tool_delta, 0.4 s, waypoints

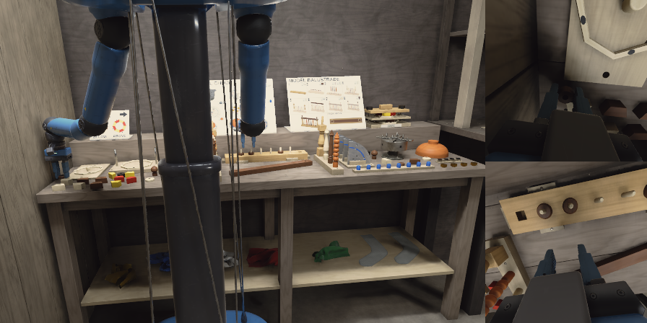R 18 375 1611, 0 100 7, 100 0 10, 41. L -812 444 1407, 0 100 1, 100 0 1, 29. Base. Camera 478, -1 27 96, 100 3 0

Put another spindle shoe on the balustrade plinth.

R451502374500550501500 L524566357501533493471 B500500500
